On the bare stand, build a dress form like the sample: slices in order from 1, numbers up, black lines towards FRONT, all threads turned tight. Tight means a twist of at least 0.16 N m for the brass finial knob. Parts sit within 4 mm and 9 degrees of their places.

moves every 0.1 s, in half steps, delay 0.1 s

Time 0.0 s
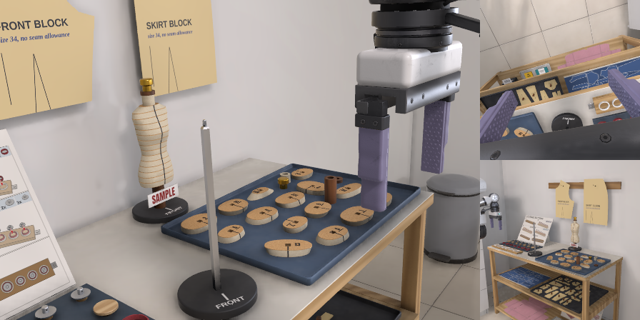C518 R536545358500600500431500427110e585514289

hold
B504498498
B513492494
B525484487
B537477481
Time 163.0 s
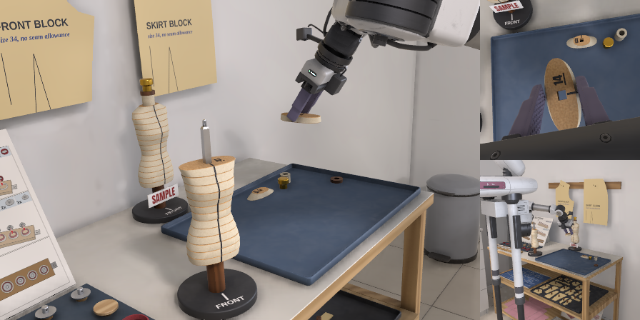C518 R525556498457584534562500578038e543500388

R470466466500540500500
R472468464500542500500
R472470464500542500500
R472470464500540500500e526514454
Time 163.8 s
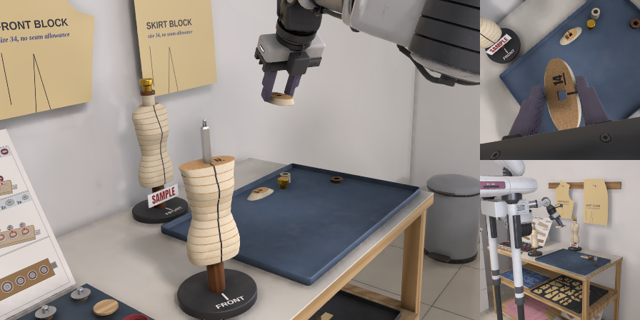C518 R514543482483584552595500531038e553510368

R474476460500540500500
R474476458500542500500
R476478456500542500500
R476478456500540500500
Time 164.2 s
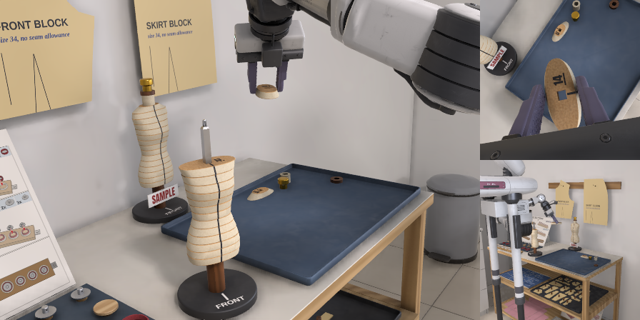C518 R508538473499584555600500502038e553516367

R476480456500540500500
R476482456500540500500
R476484454500540502500
R476484452500540502500
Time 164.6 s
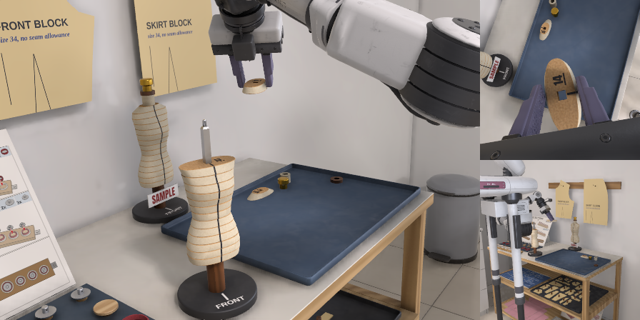C518 R503534463515583553596500473038e550519370

R476486452500540500500
R476490452498540500500
R478492452498540502500e488470522
R478492452500540502500e498450516
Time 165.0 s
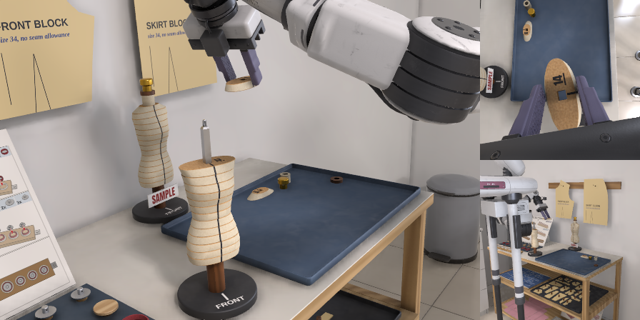C518 R499532453529584546584500446038e547516375

R479494450500540500500e498444520
R479498448500540500500e494450526
R477502442500540500500e494454528
R473508436500540502500e494460530
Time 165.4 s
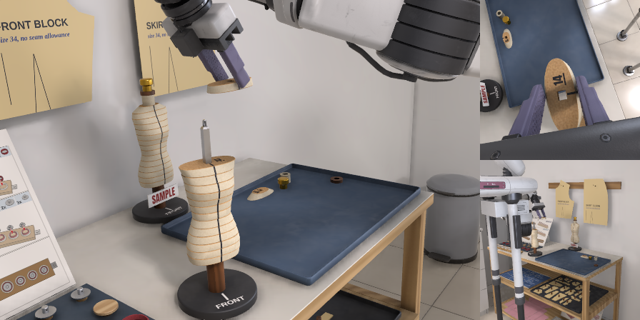C518 R494531441542583536565500424038e546506379

R465516428500534502500e494458532
R463522426500528502500e498450534
R471520440498516502500e498460528
R480514464e498480518
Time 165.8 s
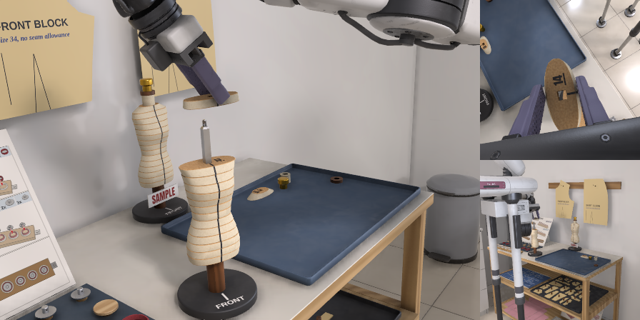C518 R488535427548584527549500413038e546497386

R490510484500502500500e498494510
hold
hold
R500500502498500502500
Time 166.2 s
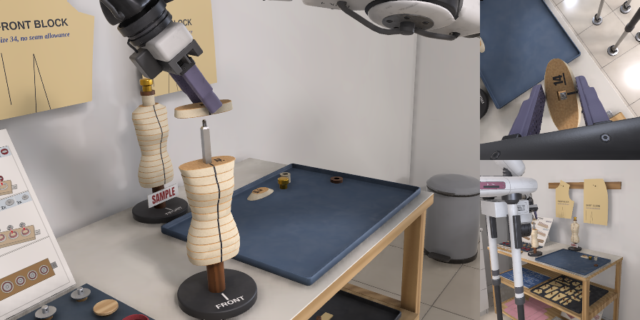C518 R487536425548583527548500412038e545496387

hold
R500500500500500500500
hold
R498510500
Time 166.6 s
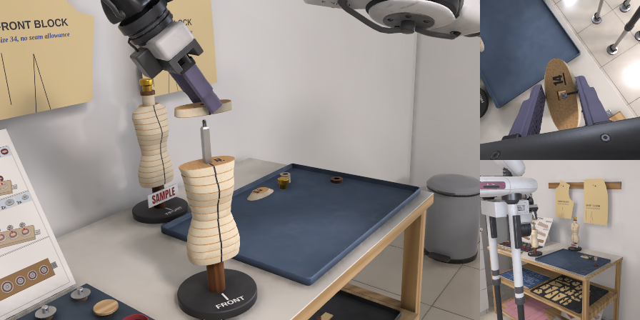C518 R486536425548584526548500412038e545496387

R498522500
R498530500
R498532500
R498534502
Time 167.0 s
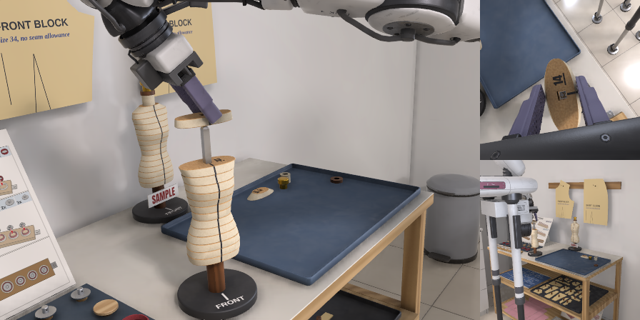C518 R486541425548584526548500412038e545499386

R500540502
R500550500
R498554500500500502521
R498544500
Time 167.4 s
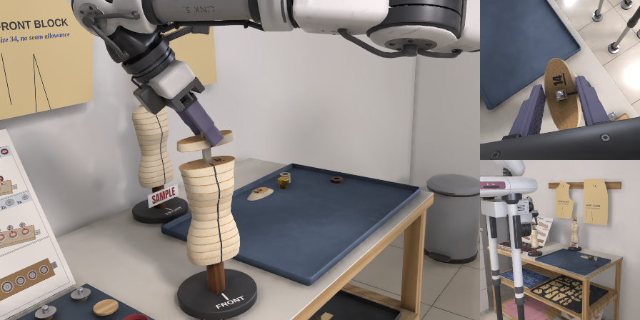C518 R486551425548584526548500412038e545503384

R500532502
R500516502
hold
hold
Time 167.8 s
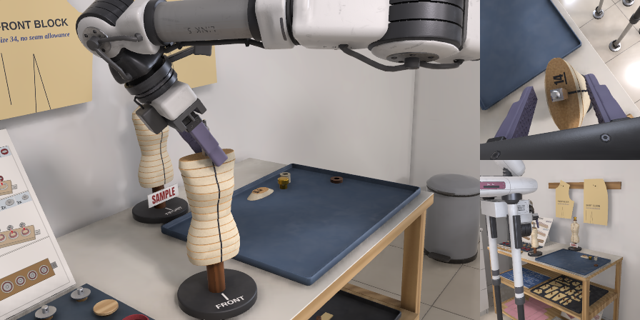C518 R486555425547584526548500412059e545505383

R500500500
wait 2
R492490496
R488480494
R500470502
R522464514
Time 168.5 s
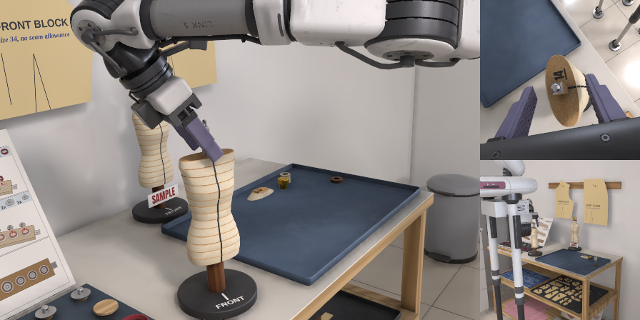C518 R485552425547584526548500412059e544504385

R550470539e526464472
R573486561e532464462
R581502575500500498500e528474468
R577508581e518484480
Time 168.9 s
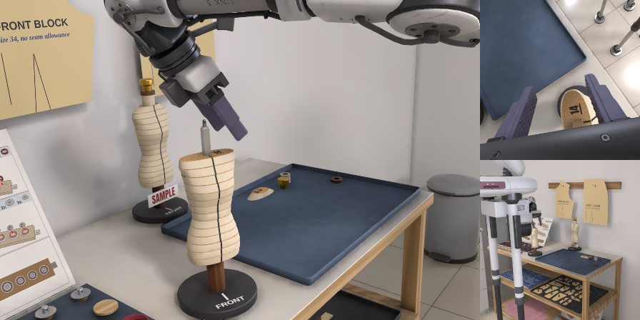C518 R498548436547584526548500412059e550497378

R569516587e508490494
R563522591500500498497e498496506
R555530595e488502518
R547536598502498500500e482504528
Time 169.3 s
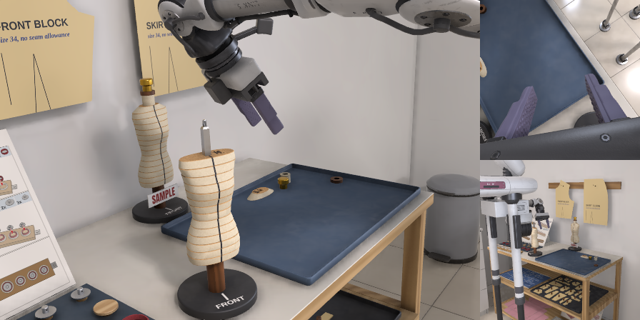C518 R511552455548584526548500412059e550496379

R537542598502496500495
R529544600502492498500
R523548600504488494500
R515552600506482492500
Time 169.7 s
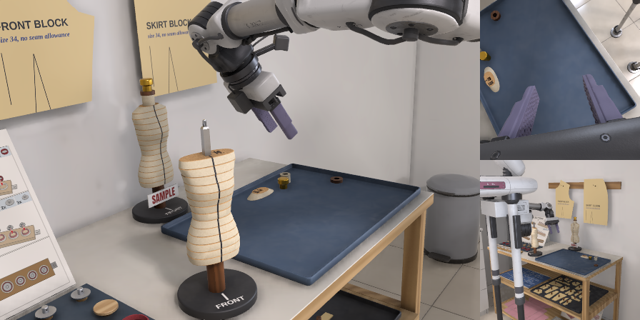C518 R518561476548583529552500415054e544500388

R507556600506478492500
R499558600506478492500
R493560598506478492497e471546556
R487564596506478492500e475546558
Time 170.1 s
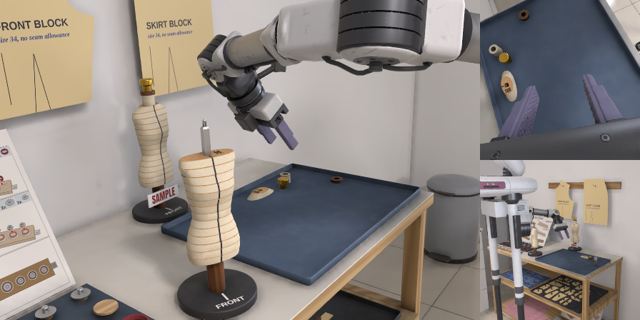C518 R518573496548578540564500423054e537509398

R481564594508478494500e477550560
R477566592508478494500
R471568588508478494500
R469570586508478494500
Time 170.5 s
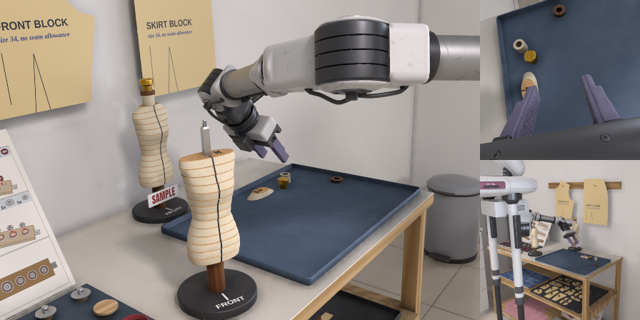C518 R514587516545574551575500434051e533521412

R467566580506482496500
R469558568504486498500
R478544548504492500500
R488530530502496500500
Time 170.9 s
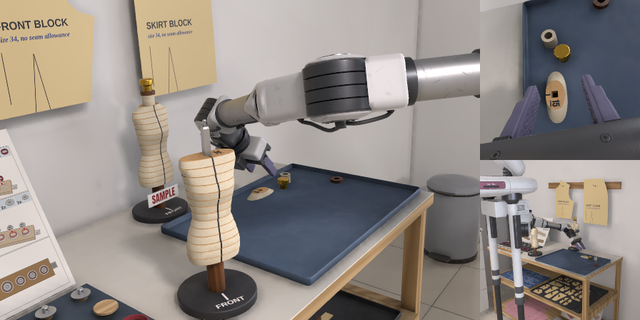C518 R509599530542571557581500441051e532532424

R494514514
hold
hold
R498500498
R498502500
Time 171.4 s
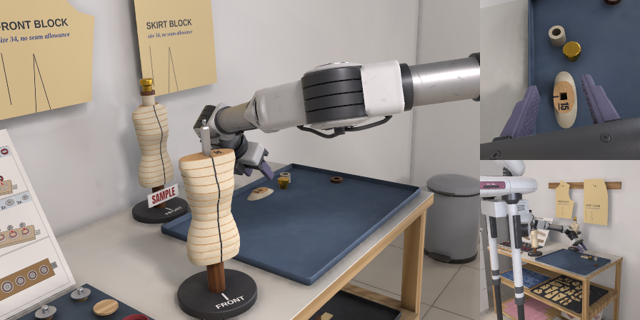C518 R508601531541571557581500442051e532534426

R500506502500504500500
R502514502500508500500
R504528504500514500500
R504540508500518500500
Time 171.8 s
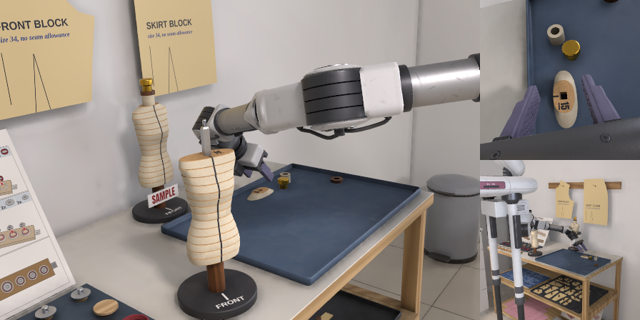C518 R508603532544571556579500439051e533536430

R502540506500514500500
R502532502500508500476
R500520500
R500512500
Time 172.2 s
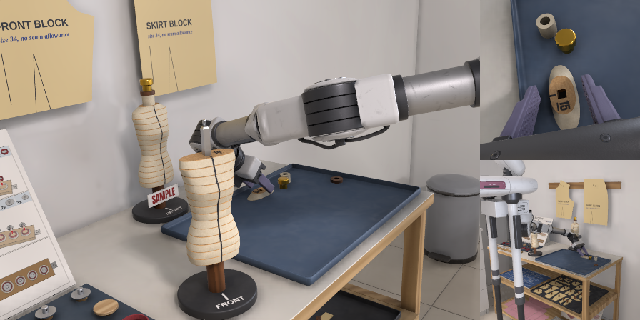C518 R508611532549570552573500432051e534541436

hold
hold
hold
hold
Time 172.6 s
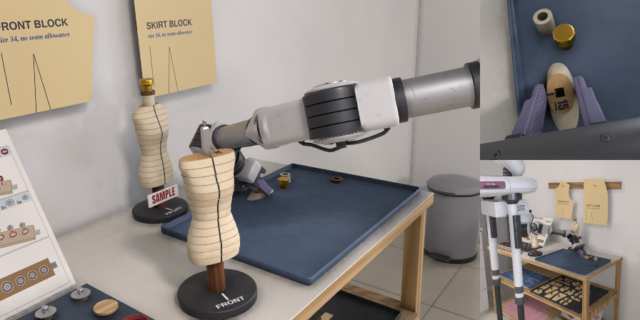C518 R508612532548571552573500432032e534542436

hold
hold
hold
Re504522494
Re506536492
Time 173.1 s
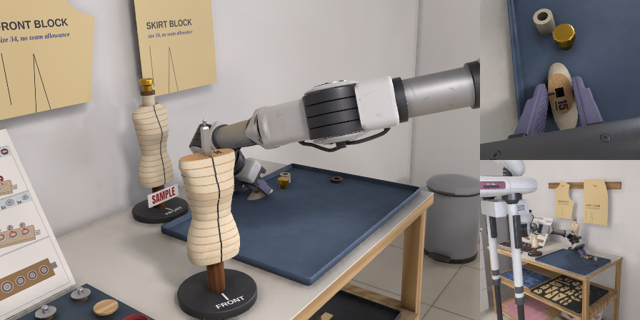C518 R508611533549571552573500432030e535543436

Re510544490
Re510540494
R500502498e512542496
Re512542500
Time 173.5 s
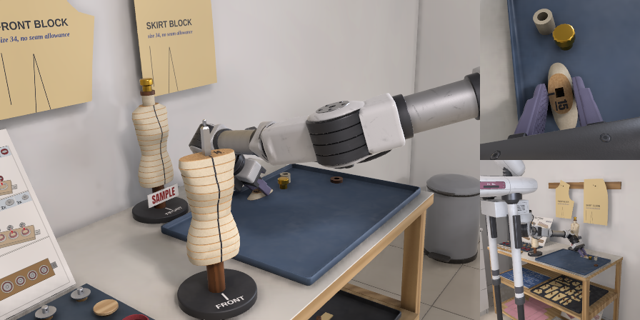C518 R508611533548571552573500432030e537552434

R500496500e510532502
R500482500
R500460498
R500432498500496500500
